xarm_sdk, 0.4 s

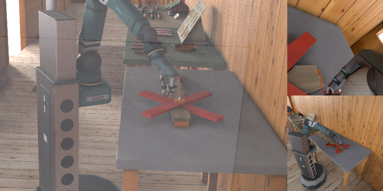R 184 -501 941, 0 -2 -100, 22 -98 2, 4, tips 15 32 125, 16 58 126, 6 45 63. Base. Camera -757 -1937 1509, 47 82 -32, 87 -49 5
arm.set_servo_cartesian([183.8, -500.7, 940.9, 178.8, 0.3, 12.7])
arm.set_gripper_position(39)
arm.move_thumb(15.2, 32.0, 124.7)
arm.move_index(15.8, 57.5, 125.5)
arm.move_middle(6.1, 45.3, 62.6)
base.move(0.0, 0.0, 0.0)

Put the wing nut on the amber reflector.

arm.set_servo_cartesian([256.1, -461.3, 941.2, 179.3, -0.1, 21.3])
arm.set_gripper_position(0)
arm.move_thumb(16.1, 46.5, 120.7)
arm.move_index(17.6, 45.4, 120.4)
arm.move_middle(6.1, 45.3, 62.4)
